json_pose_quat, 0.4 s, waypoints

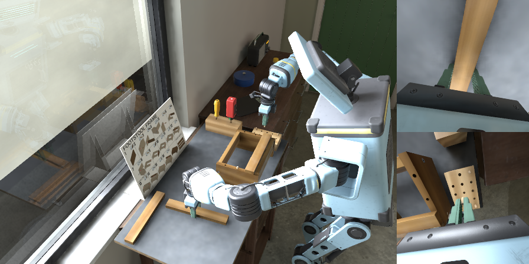R 409 -203 982, 0 0 -100, 0 -100 0, 6. L 523 367 861, 0 0 -100, -8 100 0, 41. Base. Camera 40 1221 2078, 37 -69 -62, -90 -44 -4
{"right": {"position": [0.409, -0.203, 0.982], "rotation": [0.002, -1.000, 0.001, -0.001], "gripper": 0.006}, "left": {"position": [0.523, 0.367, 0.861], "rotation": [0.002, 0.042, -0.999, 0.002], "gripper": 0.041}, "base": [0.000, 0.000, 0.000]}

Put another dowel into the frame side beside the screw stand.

{"right": {"position": [0.426, -0.131, 1.009], "rotation": [0.002, -1.000, 0.001, 0.000], "gripper": 0.000}, "left": {"gripper": 0.032}}
